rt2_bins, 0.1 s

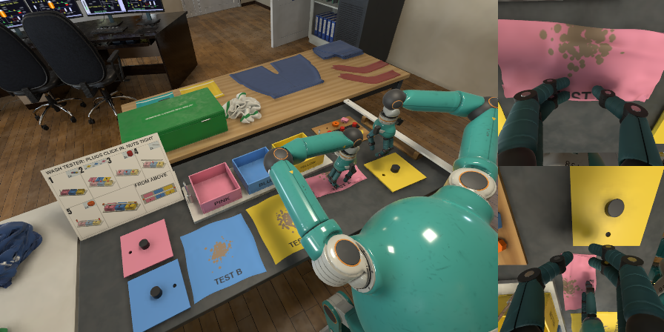R 430 -251 108, -1 0 -100, -100 0 1, 22, tips 0 -20 146, 12 19 147, -12 19 146. L 416 -76 23, 0 0 -100, -7 -100 0, 33, tips 0 25 146, 12 -25 147, -12 -24 147. Base. Camera -79 500 850, 66 -24 -71, -42 -90 -9

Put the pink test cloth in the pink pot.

0 128 128 128 128 128 128 210 128 128 128 128 128 128 128 128 128 128 128 132 128 128 128 227 128 123 126 128 132 126 128 132 127 128 128 128
